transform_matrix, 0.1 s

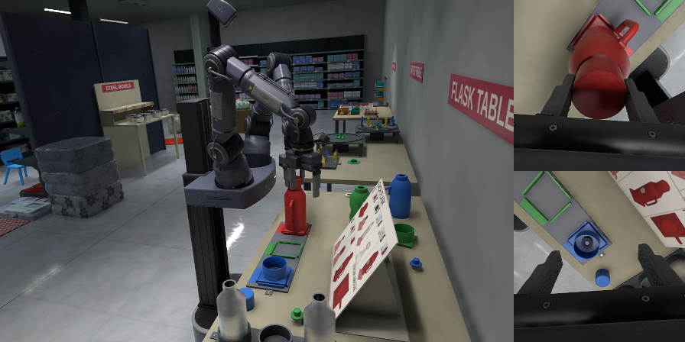R 393 -385 307, 0 0 -100, 82 -58 0, 90. L 301 -92 220, 0 0 -100, -82 -57 0, 55. Base. Camera 572 -1365 690, -30 90 -30, 95 30 -6
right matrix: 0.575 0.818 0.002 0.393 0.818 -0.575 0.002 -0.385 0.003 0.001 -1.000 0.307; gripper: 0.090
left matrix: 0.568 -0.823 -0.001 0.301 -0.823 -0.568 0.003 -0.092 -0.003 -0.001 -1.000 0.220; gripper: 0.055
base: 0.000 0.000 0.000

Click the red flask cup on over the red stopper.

left matrix: 0.569 -0.823 -0.001 0.300 -0.823 -0.569 0.003 -0.092 -0.003 -0.001 -1.000 0.212; gripper: 0.045
